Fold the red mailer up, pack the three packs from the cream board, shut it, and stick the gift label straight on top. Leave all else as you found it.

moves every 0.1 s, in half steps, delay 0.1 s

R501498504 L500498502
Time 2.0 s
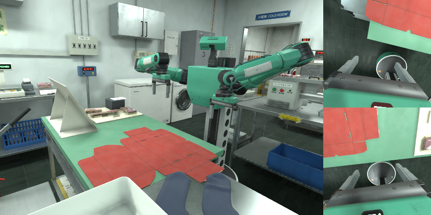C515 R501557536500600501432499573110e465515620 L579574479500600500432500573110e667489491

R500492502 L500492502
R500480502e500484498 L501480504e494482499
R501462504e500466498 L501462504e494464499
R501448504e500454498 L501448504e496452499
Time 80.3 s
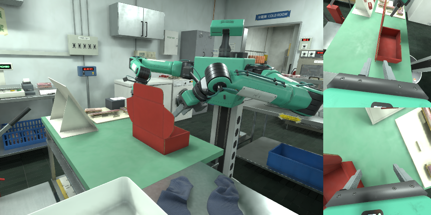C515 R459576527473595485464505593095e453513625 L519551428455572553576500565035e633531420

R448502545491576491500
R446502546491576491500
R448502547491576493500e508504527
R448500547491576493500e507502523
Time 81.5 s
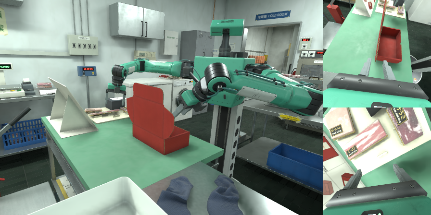C515 R425578556485599505596514523095e459517643 L519551428455572553576500565035e633531420

R450500545491574493500
R448502547491576493500
R448502547491576491500
R448500545491576493500
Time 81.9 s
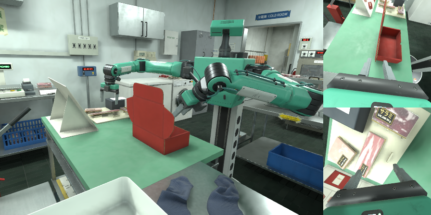C515 R414578566493600505595508469095e461518646 L519551428455572553576500565035e633531420

R448500545491576493500
R453500543491570493500
R472498528495544497500
hold
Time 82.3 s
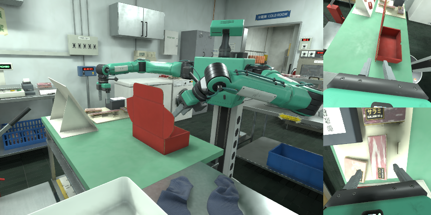C515 R403579575500600500567500425095e462519648 L519551428455572553576500565035e633531420

hold
hold
R502498500500500500500
hold
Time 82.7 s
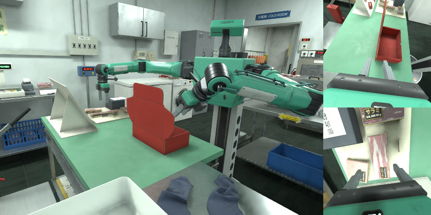C515 R403579575500600500565500424095e462519648 L519551428455572553576500565035e633531420

L504498501
L506496501
hold
hold
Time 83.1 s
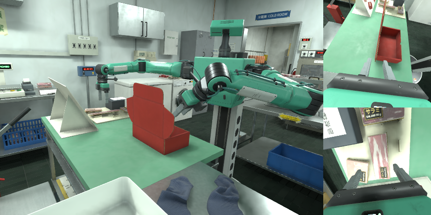C515 R403579575500600500565500424095e461519648 L519551428455572553576500565035e633531420

hold
R513518504486502490493
R523538509475504479500
R526550515470504474500
R526548513473504477500
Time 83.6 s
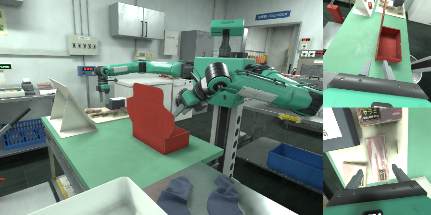C515 R405583576508599492563489423088e463520651 L519551428455572553576500565035e633531420

R523550507484502486500
R520548499493500495500
R515536494
R510522497
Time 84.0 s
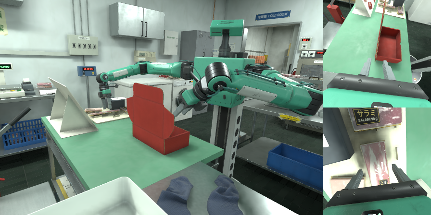C515 R409594578518596479560472425088e465523654 L519551428455572552576500565035e633531420

R504508499
R502500500500500500480
hold
hold
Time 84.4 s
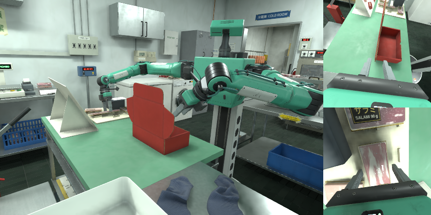C515 R410597577518596479560472425083e464523653 L519551428455572553576500565035e633531420

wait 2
R504498501500500500492
R502496502
R501486504
R501472504e498490500
R502446500
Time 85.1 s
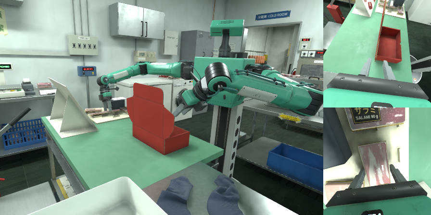C515 R410597577519596479560472425075e464523653 L519551428455572553576500565035e633531420

R506430497
R506448497
hold
hold
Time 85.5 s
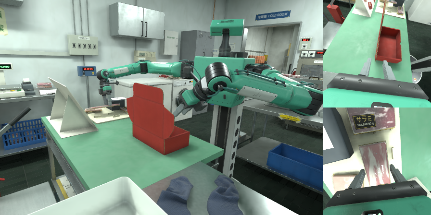C515 R410586577518596479560472425075e465521655 L519551428455572553576500565035e633531420

hold
R533464473501488504490
R565434445501474506500
R590440423500448512500
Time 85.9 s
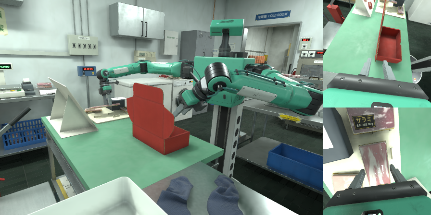C515 R413582574518596480564473428075e465520655 L519551428455572553576500565035e633531420

R602470416500424514500
R605492413500412516500e473490451 Le496502501
R603498413500410518500
R603496413500412518500
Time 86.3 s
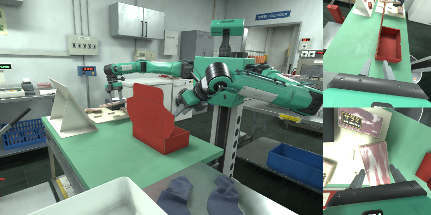C515 R431577558517598489591480465075e462519649 L519551428455572553576500565035e633531420

R605496413502412518500
R605496413502412516500e468486410
R603498409500414516500 Le496498501
R596496404500426514500e472486387
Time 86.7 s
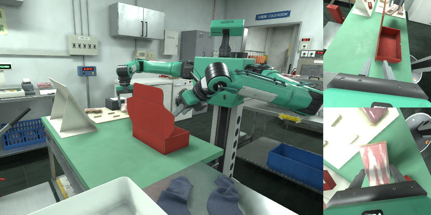C515 R452577540508600499596493527075e456517634 L519551428455572553576500565035e633531420

R591498401499444510500
R587502399499468506500
R585498396
R583498398
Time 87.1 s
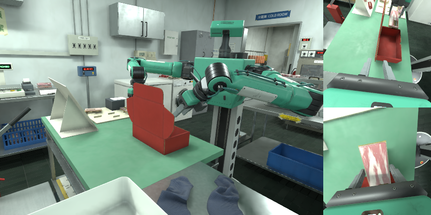C515 R471577519500600500576500564075e451515610 L519551428455572553576500565035e633531420

R585498396e510496365
R585500396e520494364
R581506398e529500369
R573530411e531514387
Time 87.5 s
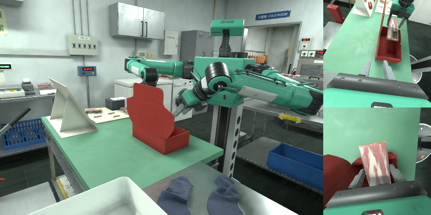C515 R488577497499600501576500565075e452513583 L519551428455572553576500565035e633530420

R558556425e530530407
R535592457
R512612486
R499590504
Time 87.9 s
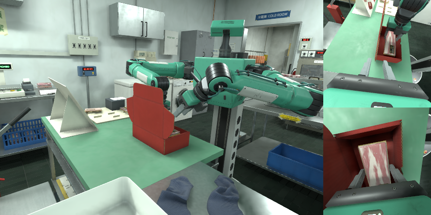C515 R501589481499600501576500565075e458519563 L520551427455572553576500565035e633531420

R495548507
R497516505500500500500
R500504502500500500515
hold
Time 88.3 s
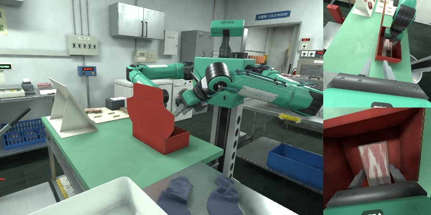C515 R500602482500600500576500565075e459526562 L519551428455572553576500565035e633531420

hold
hold
hold
hold
hold
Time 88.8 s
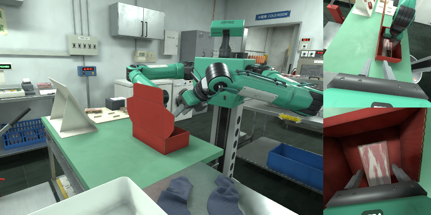C515 R501602482500600500576500565090e459526562 L519551427455572553576500565035e633531420

hold
R499500504
R497500505
hold
R500498502
hold
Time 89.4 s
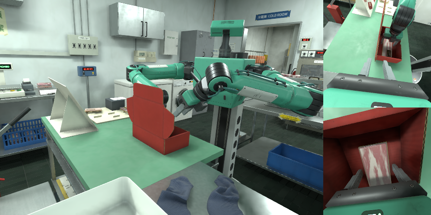C515 R500602482500600500576500565090e458526563 L519551427455572553576500565035e633531420

R502492502
R500468502
R500438502500500500521
R497406508
R491392519
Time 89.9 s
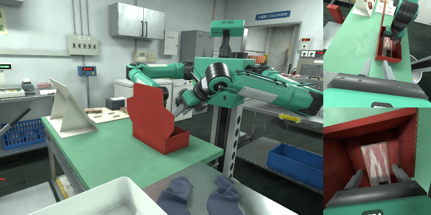C515 R500596482500600500576500565091e458523563 L519551427455572553576500565035e633531420

R466410549e481452555
R440444579
R423474601500508500500
R422490606500518500500
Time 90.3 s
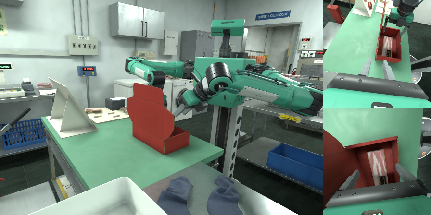C515 R493579490499600500576500565110e454514575 L520551427454572553576500565035e633530420

R421498604502532500500
R419498600502542498500e492502618
R414498596502548498500e499502613
R409498591500550500500e506502604
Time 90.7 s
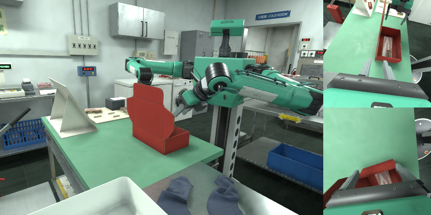C515 R476578512500600500588500548110e450514601 L519551428455572553576500565035e633530420

R403498586500550502500
R402500582500550502500
R400500580502550500500
R400500580502550500500
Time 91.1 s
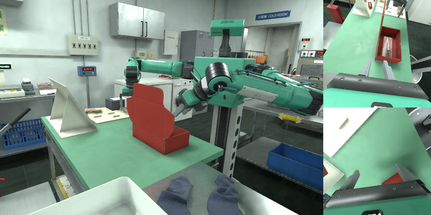C515 R457578530500600500599500513110e453516623 L519551428455572553576500565035e633530420

R400500578500548500500
R398500581500550502500
R400498578500550502500e516502542
R400500578500550500500e512500531
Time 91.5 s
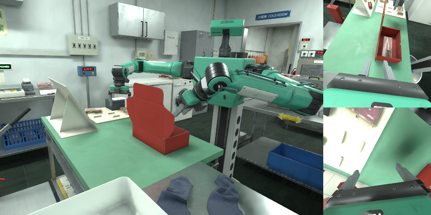C515 R435578546501600500597499478110e457518637 L519551428455572553576500565035e633530420

R400500578500548500500e512498527
R402500578500548502500
R400498578500550502500
R401498576500548502500
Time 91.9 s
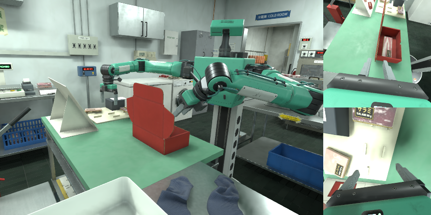C515 R414578563501600500583499445110e460518644 L519551428455572553576500565035e633530420

R400498578500550502500
R399500576500548502500
R399500576502548500500
R407498571502546500500
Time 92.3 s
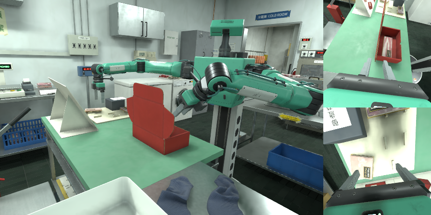C515 R392579579501600499558499419110e460519645 L519551428455572553576500565035e633530420

R443496544500530502500
R480496517
hold
hold
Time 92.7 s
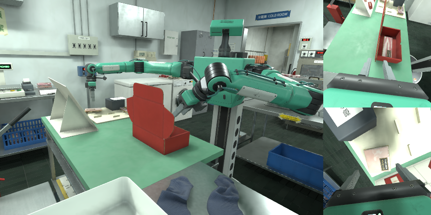C515 R379579589501600499539499408110e458519640 L519551428455572553576500565035e633530420

hold
hold
R504498497
R506498497
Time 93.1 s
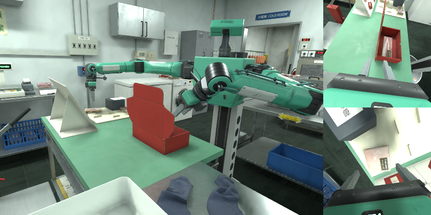C515 R379579589501600500539500408110e458519640 L519551428455572553576500565035e633530420

R506496497
Re497494490
hold
hold
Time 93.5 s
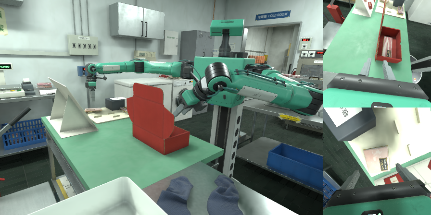C515 R379579589500600500540500408110e458519640 L519551428455572553576500565035e633530420

R502520502494500497500
R502544502487500492500
R503556506485500490500
R502554502485500492500
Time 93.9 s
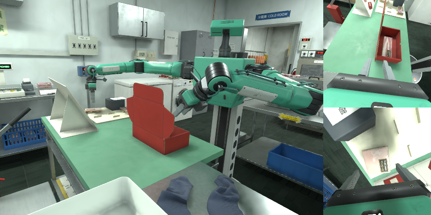C515 R379584589503600496539495408110e458520640 L519551428455572553576500565035e633530420

R504552501489500495500
R504550499
R506538497
R504522497
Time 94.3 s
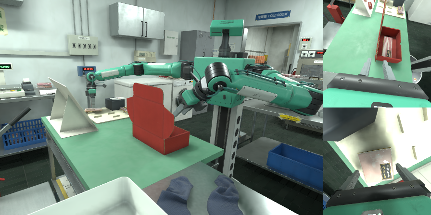C515 R380595589508599488539486409110e457524639 L519551428455572553576500565035e633530420

R504508499
R502500500
hold
R504496499500500500488
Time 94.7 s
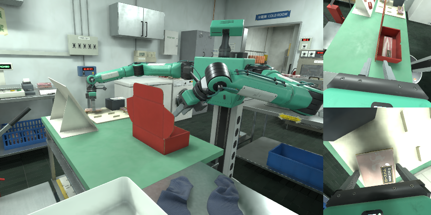C515 R380599589508599488539486409110e457525638 L519551428455572553576500565035e633530420

hold
hold
hold
R502496500500500500492
hold
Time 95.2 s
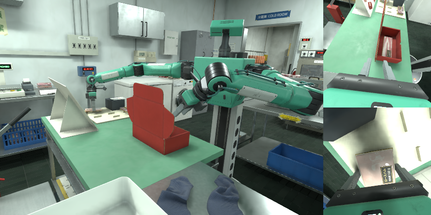C515 R380599589508599488539486409105e457525638 L519551428455572553576500565035e633530420

R502494500
R502486502
R503470504
R504446501
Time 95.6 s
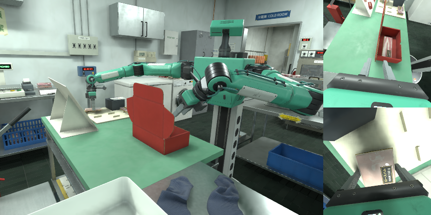C515 R380598589508599488539486409105e457525638 L519551428455572553576500565035e633530420

R504432499
R504448499
hold
hold
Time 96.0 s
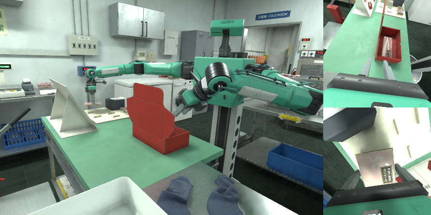C515 R380587589508599488539486409105e458522640 L519551428455572553576500565035e633530420

hold
R526464484500484502490
R552434469498462502500
R573436456497438505500e511482521
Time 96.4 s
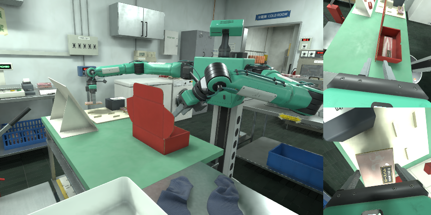C515 R382584587508599489546486412105e458521641 L519551428455572553576500565035e633530420

R582462448497422505500e506488513
R589484441497412505500e503494508
R589494441497410505500
R591498439497408505500
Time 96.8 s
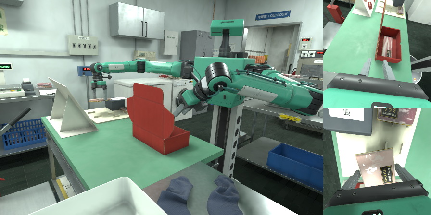C515 R399577576510599491586487451105e460519646 L519551428455572553576500565035e633530420

R591498439497408505500
R591496439496410503500
R590496437496410503500
R590498437497410505500
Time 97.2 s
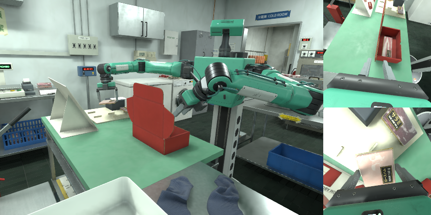C515 R417577563511599496598489514105e460519646 L519551428455572553576500565035e633530420

R589498439497410505500e488494469
R589498439497410505500e485492464
R589496439495410505500e484492460
R589496439495412505500
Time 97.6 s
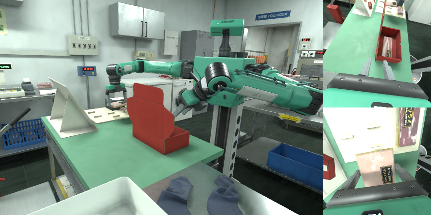C515 R435577550509600500569493572105e458518640 L519551428455572553576500565035e633530420

R589496439497412505500
R588498438497410505500
R586498436497410505500
R582498432497412505500e482490428
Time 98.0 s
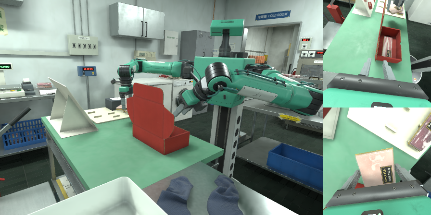C515 R453577537505600502512497599105e455518631 L519551428455572553576500565035e633530420

R579498427497410505500
R574498423495410505500
R570498420495418505500
R568498420496446503500
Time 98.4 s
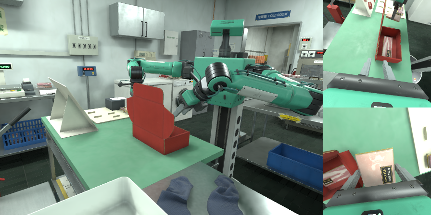C515 R468577522500600501449500586105e451517615 L519551428455572553576500565035e633530420

R568498418498476500500
R568500418500494500500e504494395
R567500416
R568498418
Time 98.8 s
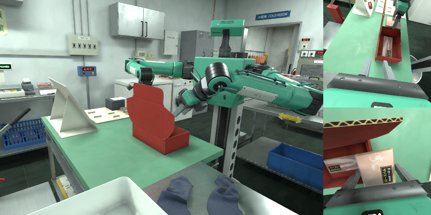C515 R482578504500600500435500576105e451516595 L519551428455572553576500565035e633530420

R566498420
R566500420
R564506421
R557528430
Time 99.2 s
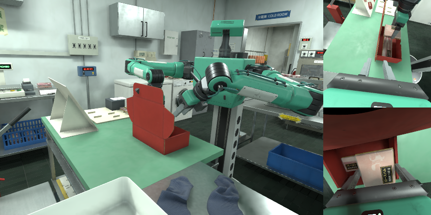C515 R495578487500600501435499576105e455516573 L519551428455572553576500565035e633531420

R543554446e527528432
R525578472e517536461
R507590493
R499574504
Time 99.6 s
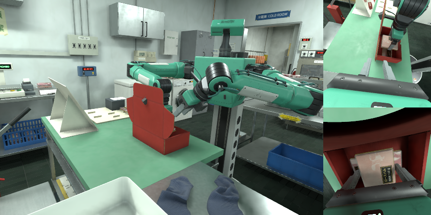C515 R503591477500600500435499576105e460521559 L519551427454572553576500565035e633530420

R497542505
R500516502
R500504502500500500510
hold
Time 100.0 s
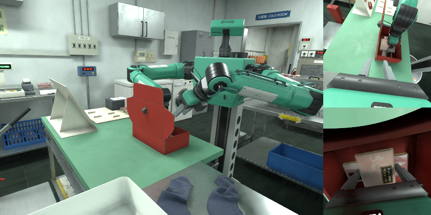C515 R503599477500600500435500576105e460527559 L519551427455572553576500565035e633530420

hold
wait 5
R501498506
hold
hold
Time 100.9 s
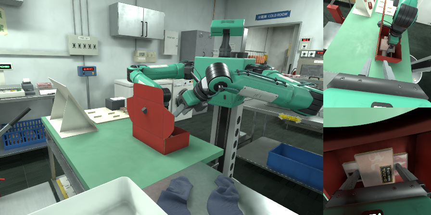C515 R503599478500600500435500576110e460527559 L519551427455572553576500565035e633530420

hold
R498470502
R499438504500500500480
R490406517
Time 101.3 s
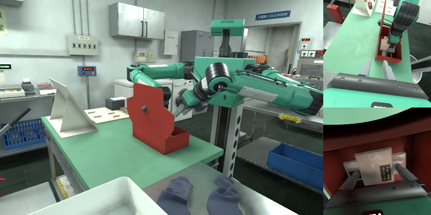C515 R503596478500600500435500576110e460526559 L519551427455572553576500565035e633530420

R479398535
R453424567
R430460594500504500500
R418486610500522500500e466492624
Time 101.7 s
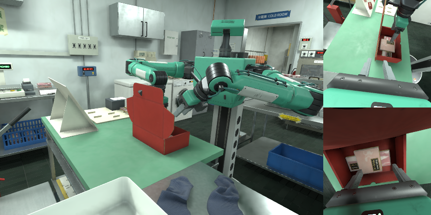C515 R496579487500600500435500576090e456517568 L520551427454572553576500565035e633530420

R417494614500542500500e473496631
R421498614500554500500e483502629
R423500615502556500500e493502628
R429500617502554500500
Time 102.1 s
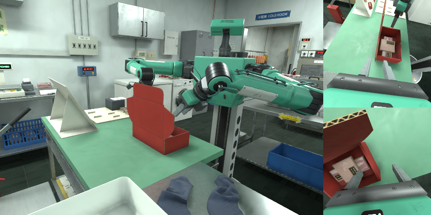C515 R479578510500600499461500592090e451516596 L519551428455572553576500565035e633530420

R436498620500554500500
R444498625500556500500
R449502628502556500500
R451502628502554500500
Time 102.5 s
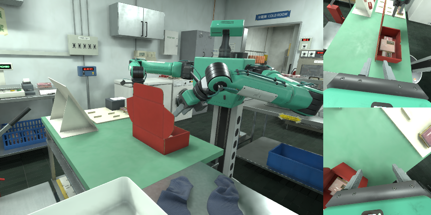C515 R465578536500600500500500600090e453517625 L519551428455572553576500565035e633531420

R451502626500554500500
R451500628500554500500
R451500628502554500500
R451500628502554500500
